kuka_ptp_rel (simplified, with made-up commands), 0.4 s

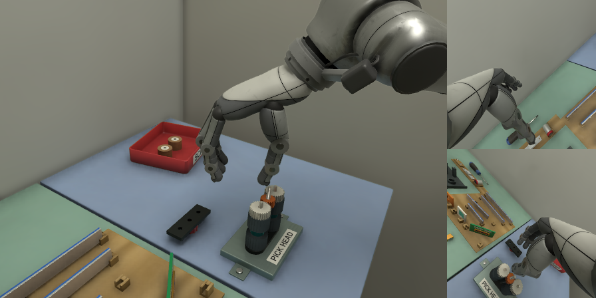R joints 18 53 -34 130 37 -69 30, 535 -230 979, 1 1 -100, 87 50 1, 44, tips 14 20 135, 25 80 136, 6 81 136, -11 81 131. L joints 42 38 -34 119 31 -100 55, 648 183 1101, 0 0 -100, -100 0 0, 104, tips 9 10 133, 25 -112 135, 6 -113 135, -11 -113 131. Torso joints 843. Base. Camera 302 77 1220, 57 -67 -48, -74 -67 5

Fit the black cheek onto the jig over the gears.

R: PTP_REL {A1 3.45, A2 -11.20, A3 -3.75, A4 -12.13, A5 -13.44, A6 -3.82, A7 10.33}
R: GRIP(43.7)
R: SET_thumb({thumb_x -0.3, thumb_y 1.1, thumb_z 0.0})
L: PTP_REL {A1 -0.04, A2 0.02, A3 0.01, A4 0.37, A5 -0.06, A6 -0.24, A7 0.15}
